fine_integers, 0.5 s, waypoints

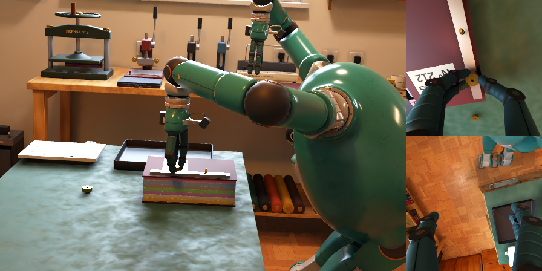R 308 -226 281, 0 0 -100, 0 100 0, 126, tips 0 -75 146, 12 74 147, -12 74 147. L 423 354 98, 1 0 -100, 3 100 0, 13, tips 0 15 144, 12 -15 145, -12 -16 146. Base. Camera 70 1699 538, 20 -95 -25, -97 -22 5
30789,-22625,28062,-21,31393,34,12610,0,-7490,14558,1152,7364,14674,-1152,7364,14674,42348,35419,9798,449,31323,76,1291,0,1463,14371,1151,-1462,14525,-1151,-1614,14572,0,0,0

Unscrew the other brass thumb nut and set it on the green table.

30856,-22601,28040,-20,31400,34,12610,0,-7487,14559,1152,7361,14675,-1151,7361,14675,42408,35319,9797,-16032,26856,-5,0,0,-1436,12672,1152,986,13340,-1151,923,13384,5,2,-1
